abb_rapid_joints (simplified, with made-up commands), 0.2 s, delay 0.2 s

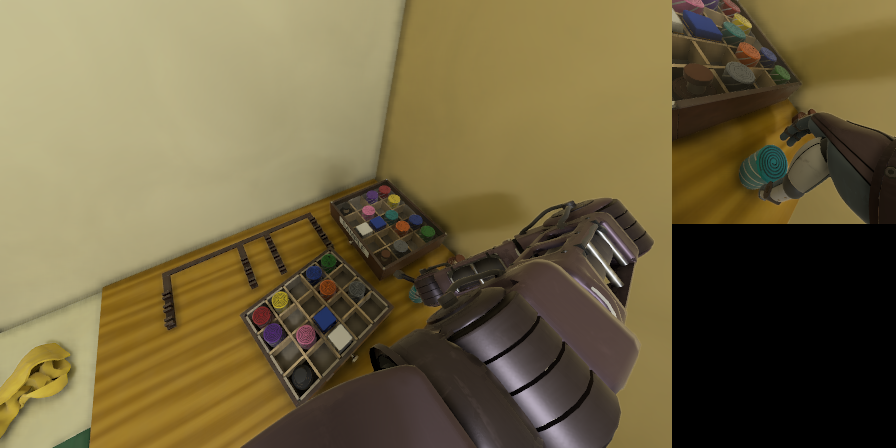R joints 9 83 -77 123 7 -75 150, 215 -412 901, 0 1 -100, 30 -95 -1, 61, tips 13 3 105, 20 77 105, 6 76 105, -8 34 56, -18 33 50. Torso joints 828. Base. Camera 114 -43 1548, 54 -32 -78, -52 -85 0
MoveAbsJ [9.5,83.3,-77.1,122.7,7.2,-74.5,149.7], v10, fine, tool0;
g_MoveTo 61.2;
Set_thumb [12.8,2.8,104.7];
Set_index [20.1,76.7,105.3];
Set_middle [5.7,76.3,105.0];
Set_ring [-8.2,33.9,55.7];
Set_little [-18.3,33.1,49.8];
Set_torso [827.8];
Set_base [0.0,0.0,0.0];

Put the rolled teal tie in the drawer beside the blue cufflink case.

MoveAbsJ [8.5,78.4,-77.4,116.0,5.4,-72.6,150.0], v150, fine, tool0;
g_MoveTo 55.7;
Set_thumb [12.8,6.6,104.7];
Set_index [20.1,73.2,105.3];
Set_middle [5.7,73.9,105.0];
Set_ring [-8.2,33.9,53.7];
Set_little [-17.3,33.1,48.8];
Set_base [-0.1,0.1,0.0];
